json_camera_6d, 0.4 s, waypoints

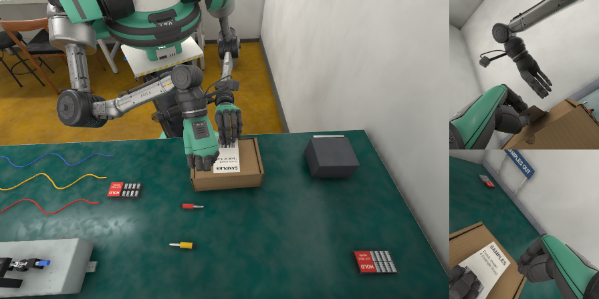R -42 34 558, -5 59 80, 31 77 -55, 0, tips 14 40 124, 21 49 125, 4 50 125, -13 51 121, -28 53 109. L -1 -27 626, 9 99 -13, -3 14 99, 0, tips 15 -40 124, 21 -51 125, 4 -52 125, -12 -52 121, -27 -49 109. Base. Camera 606, -1 -58 -81
{"right": {"position": [-0.042, 0.034, 0.558], "rotation": [0.949, -0.225, 0.222, 0.312, 0.772, -0.553], "gripper": 0.000, "thumb": [0.014, 0.040, 0.124], "index": [0.021, 0.049, 0.125], "middle": [0.004, 0.050, 0.125], "ring": [-0.013, 0.051, 0.121], "little": [-0.028, 0.053, 0.109]}, "left": {"position": [-0.001, -0.027, 0.626], "rotation": [-0.996, 0.082, -0.044, -0.033, 0.135, 0.990], "gripper": 0.000, "thumb": [0.015, -0.040, 0.124], "index": [0.021, -0.051, 0.125], "middle": [0.004, -0.052, 0.125], "ring": [-0.012, -0.052, 0.121], "little": [-0.027, -0.049, 0.109]}, "base": [0.000, 0.000, 0.000]}

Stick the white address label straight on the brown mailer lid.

{"right": {"position": [-0.042, 0.034, 0.558], "rotation": [0.949, -0.225, 0.221, 0.312, 0.772, -0.553], "gripper": 0.000, "thumb": [0.014, 0.043, 0.123], "index": [0.022, 0.051, 0.125], "middle": [0.004, 0.050, 0.125], "ring": [-0.013, 0.051, 0.122], "little": [-0.028, 0.053, 0.109]}, "left": {"position": [-0.001, -0.035, 0.558], "rotation": [-0.994, 0.096, -0.053, -0.040, 0.132, 0.990], "gripper": 0.001, "thumb": [0.017, -0.045, 0.123], "index": [0.021, -0.046, 0.123], "middle": [0.004, -0.049, 0.124], "ring": [-0.012, -0.052, 0.121], "little": [-0.027, -0.049, 0.109]}, "base": [0.000, 0.000, 0.000]}
